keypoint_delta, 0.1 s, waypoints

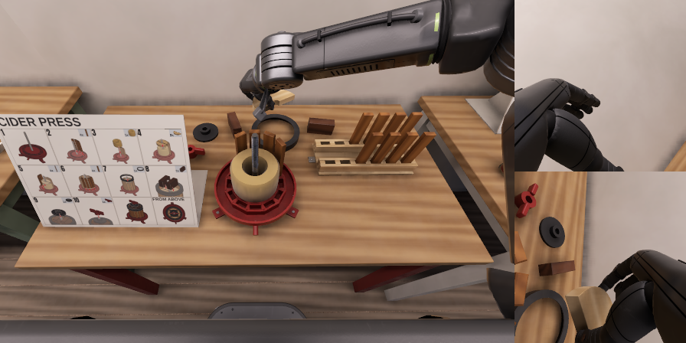R 9 351 462, 29 89 36, -77 0 64, 30, tips 12 9 104, 13 66 105, 5 38 53, -8 36 47, -18 35 42. L -404 167 324, 27 79 55, -34 62 -71, 81, tips 13 10 103, 18 -89 104, 3 -90 105, -11 -90 102, -24 -88 86. Base. Head 0 54. Camera 586, 0 82 58, 100 0 0

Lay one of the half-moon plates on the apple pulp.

R458499456493497513518497495t500519497i502482496m500500500r500500500l500499501 L501499500501500499500501499 B500500500 E503499
